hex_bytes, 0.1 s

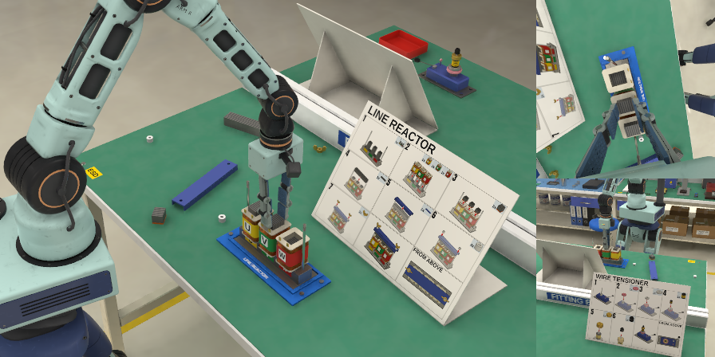R 18 1034 1237, 0 100 -1, -77 -1 -63, 31. Base. Camera 1165, 0 61 80, 100 0 0

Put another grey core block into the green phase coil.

8017FF804800800800A95800800800
